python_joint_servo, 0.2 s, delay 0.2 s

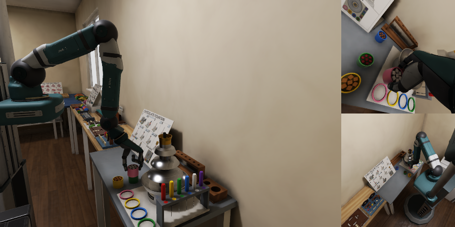R joints 15 58 129 -39 -18, 440 -101 121, -11 -17 -98, 99 -1 -11, 29, tips 15 16 124, 16 75 126, 6 44 63. Torso joints 842. Base. Camera 325 -962 564, 31 92 -22, 95 -32 0
arm.servo_j([0.270, 1.006, 2.259, -0.685, -0.321])
arm.gripper.move(0.029)
arm.move_thumb(0.015, 0.016, 0.124)
arm.move_index(0.016, 0.075, 0.126)
arm.move_middle(0.006, 0.044, 0.063)
torso.move(0.842)
base.move(0.000, 0.000, 0.000)

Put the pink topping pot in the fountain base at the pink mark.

arm.servo_j([0.388, 1.149, 2.235, -0.806, -0.331])
arm.gripper.move(0.014)
arm.move_thumb(0.016, 0.032, 0.122)
arm.move_index(0.017, 0.058, 0.122)
arm.move_middle(0.006, 0.044, 0.064)
